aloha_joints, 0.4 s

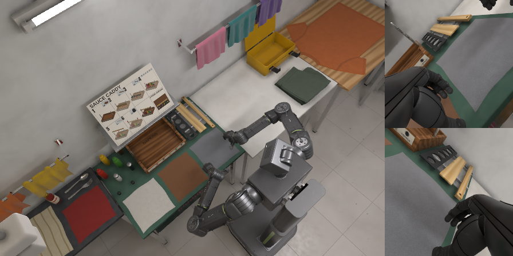R joints 66 36 -95 115 27 -78 89, 476 -75 97, 0 0 -100, 100 0 0, 43, tips 12 11 104, 17 67 105, 3 67 105, -11 68 102, -23 69 91. L joints 21 51 -53 134 17 -77 57, 396 150 95, 0 0 -100, -98 17 0, 43, tips 12 -11 105, 17 -67 106, 4 -67 105, -10 -67 103, -23 -69 92. Torso joints 781. Base. Camera -124 503 1821, 43 -23 -87, -63 -77 -10
[0.373, 0.898, -0.932, 2.336, 0.290, -1.343, 0.997, 0.54, 0.012, -0.011, 0.105, 0.017, -0.067, 0.106, 0.004, -0.067, 0.105, -0.010, -0.067, 0.103, -0.023, -0.069, 0.092, 1.159, 0.628, -1.666, 2.006, 0.469, -1.361, 1.549, 0.53, 0.012, 0.011, 0.104, 0.017, 0.067, 0.105, 0.003, 0.067, 0.105, -0.011, 0.068, 0.102, -0.023, 0.069, 0.091, 0.781, 0.000, 0.000, 0.000]

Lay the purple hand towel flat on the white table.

[0.483, 0.699, -0.966, 2.135, 0.250, -1.419, 1.028, 0.55, 0.013, -0.011, 0.105, 0.017, -0.068, 0.106, 0.004, -0.067, 0.105, -0.010, -0.068, 0.103, -0.023, -0.070, 0.092, 1.172, 0.621, -1.715, 1.987, 0.455, -1.330, 1.582, 0.54, 0.012, 0.011, 0.104, 0.017, 0.067, 0.105, 0.003, 0.068, 0.105, -0.011, 0.068, 0.102, -0.023, 0.070, 0.091, 0.780, 0.000, 0.000, 0.000]
